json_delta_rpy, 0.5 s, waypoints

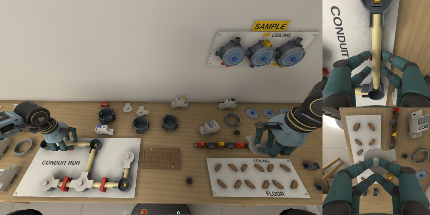R 303 -334 1053, -1 -1 -100, 100 -2 -1, 7, tips 18 -12 130, 19 11 131, -19 4 130, -19 -6 130. L 380 408 898, 1 0 -100, 100 -1 1, 20, tips 18 19 131, 19 -18 131, -19 -18 131, -19 18 131. Base. Head 0 52. Camera 126 0 1476, 61 0 -79, 0 -100 0

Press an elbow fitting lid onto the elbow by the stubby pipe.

{"right": {"position": {"x": 10.7, "y": 154.3, "z": -24.1}, "rotation": {"roll": 0.6, "pitch": 0.3, "yaw": 22.9}, "grip": 0.00, "thumb": {"thumb_x": 0.0, "thumb_y": 18.9, "thumb_z": -9.3}, "index": {"index_x": 0.0, "index_y": -29.2, "index_z": -16.9}, "middle": {"middle_x": 0.0, "middle_y": -28.2, "middle_z": -19.5}, "ring": {"ring_x": 0.0, "ring_y": 27.1, "ring_z": -18.3}}, "left": {"position": {"x": -23.9, "y": 9.2, "z": 101.4}, "rotation": {"roll": -0.5, "pitch": 0.4, "yaw": 10.7}, "grip": 0.20, "thumb": {"thumb_x": 0.0, "thumb_y": 0.4, "thumb_z": 0.0}, "index": {"index_x": 0.0, "index_y": -1.5, "index_z": 0.0}, "middle": {"middle_x": 0.0, "middle_y": -1.5, "middle_z": 0.0}, "ring": {"ring_x": 0.0, "ring_y": 1.0, "ring_z": 0.0}}, "base": {"forward": 0.0, "left": 0.1, "turn_left": 0.0}}
